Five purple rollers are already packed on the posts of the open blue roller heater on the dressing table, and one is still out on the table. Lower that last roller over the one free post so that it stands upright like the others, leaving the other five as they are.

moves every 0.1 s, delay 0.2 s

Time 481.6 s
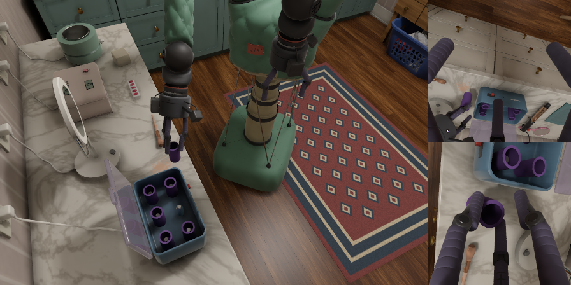C553 R470663367488582443474443423040e486562474 L543635394500600500594500465102e599523444

R511491439499508501500
R510500443499507501500
R509505449499507500500
R508507458499507500500
R507508467499507500500
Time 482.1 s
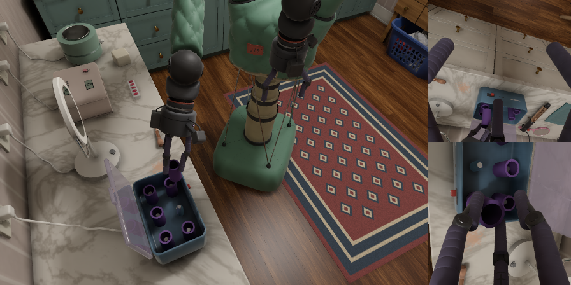C553 R474655344482582446465443425040e494570459 L543635394500600500594500465102e598523444

R505506479499506501500
hold
R502500498
R502499502
hold
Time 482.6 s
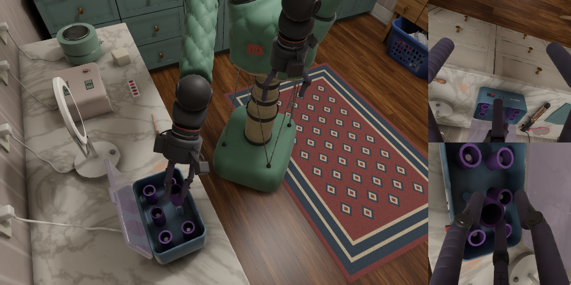C553 R476658330478582447459443429040e501585448 L543635394500600500594500465102e599523444

hold
hold
hold
R502505504
R502512504
R502521505
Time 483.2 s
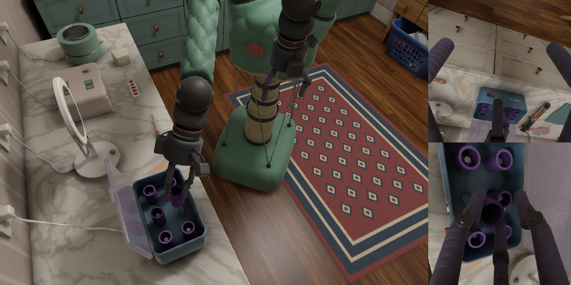C553 R476658330477582447459443429040e501586448 L543635394500600500594500465102e599523444

R502525504500500500500
R502527504
R502528504
R502526504
R502524504e498525494
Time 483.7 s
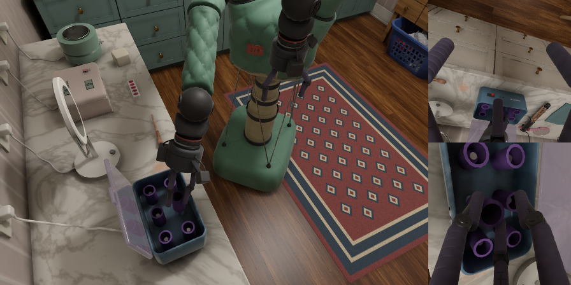C553 R476667330477582447459443429040e502592447 L543635394500600500594500465102e598523444

R501518504
R502513504
hold
R502502504
hold
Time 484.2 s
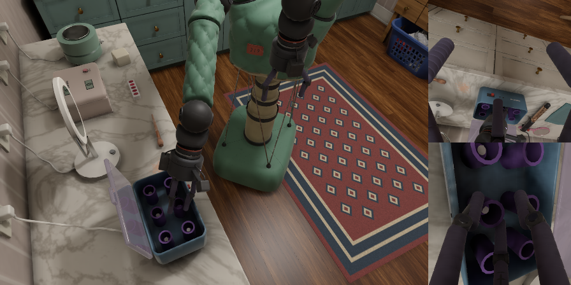C553 R476677330477582447459443429040e501598446 L543635394500600500594500465102e599523444

R502499505
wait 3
R502499505500500500510
R502499505500500500505
hold
hold
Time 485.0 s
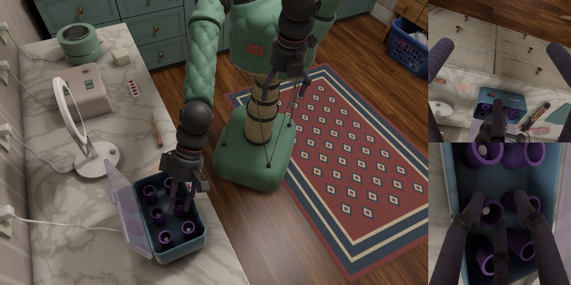C553 R476677330477582447459443429040e502598446 L543635394500600500594500465102e598523444

hold
hold
R502492504
R502484504
R502470504
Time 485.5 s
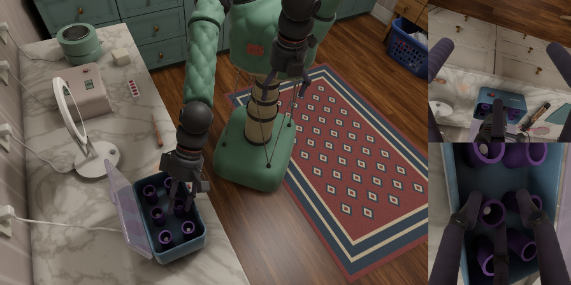C553 R476677330478582447459443429045e501598446 L543635394500600500594500465102e598523444

R504456506
R507447511500500500540
R512444518500500500540e493451509
R517448526500500500540e493445516
R522456534500500500540
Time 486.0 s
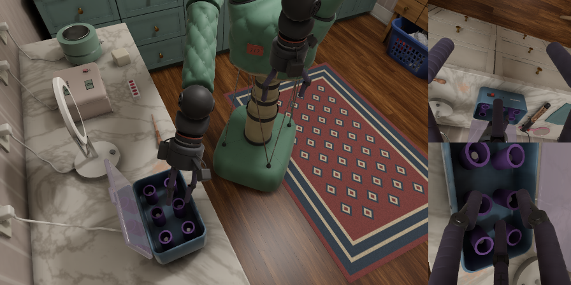C553 R477663331477582447459442429045e500588448 L543635394500600500594500465102e599523444

R525465539501500500531
R524477537
R519486529
R512494518
hold
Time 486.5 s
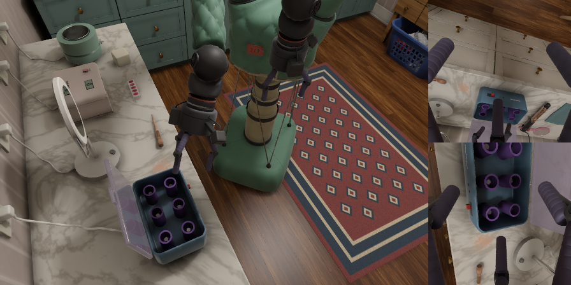C553 R485648344477581446459442429091e500564458 L543635394500600500594500465102e599523444

hold
R502499503
hold
hold
hold
hold
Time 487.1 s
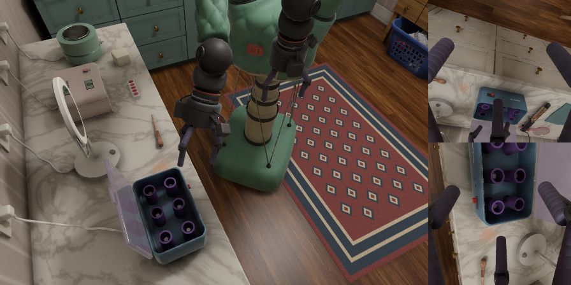C553 R486647347478582447459443429091e500561461 L543635394500600500594500465102e599523444

R502499502
R503498502
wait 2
R503499502
hold
R502499502
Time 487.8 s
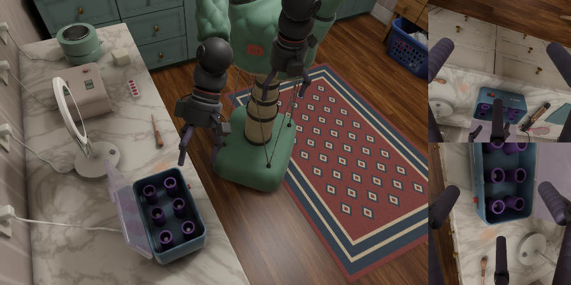C553 R487647347478582447459443429091e500561461 L543635394500600500594500465102e599523444

hold
hold
hold
hold
hold
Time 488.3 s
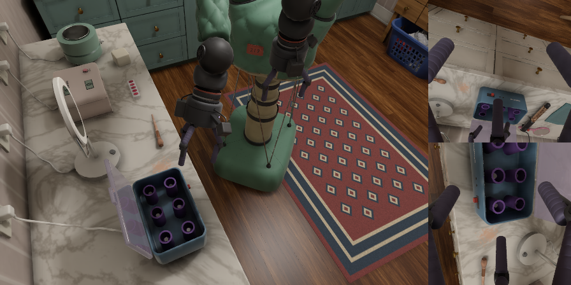C553 R487647347478582447459443429091e500561461 L543635394500600500594500465102e599523444

hold
hold
hold
hold
hold
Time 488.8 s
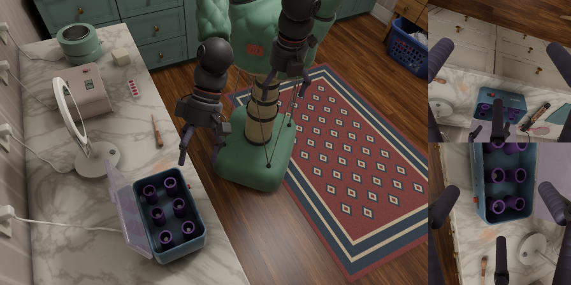C553 R487647347478582447459443429091e500561461 L543635394500600500594500465102e599523444

done
